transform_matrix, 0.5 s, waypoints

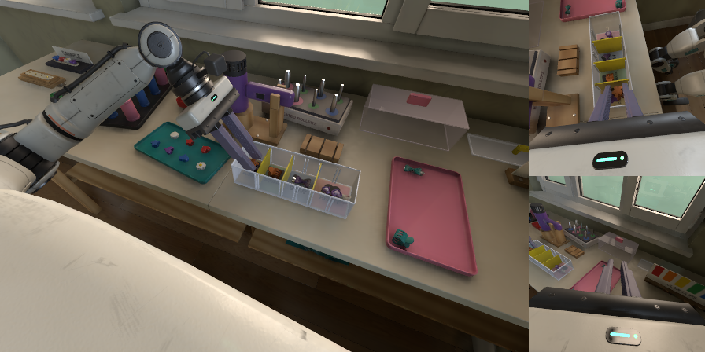R 465 -273 229, 78 45 -43, 50 -87 0, 18. L 429 201 57, 4 -58 -82, -100 -7 0, 27. Base. Head 25 52. Camera 138 32 424, 56 27 -78, 43 -90 0
right matrix: 0.369 0.498 0.785 0.465 0.211 -0.867 0.451 -0.273 0.905 -0.001 -0.425 0.229; gripper: 0.018
left matrix: 0.054 -0.998 0.038 0.429 -0.815 -0.066 -0.575 0.201 0.576 0.000 -0.817 0.057; gripper: 0.027
base: 0.000 0.000 0.000
head: 0.444 0.902

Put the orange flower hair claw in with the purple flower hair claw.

left matrix: 0.061 -0.997 0.042 0.429 -0.815 -0.074 -0.575 0.201 0.577 0.000 -0.817 0.046; gripper: 0.042
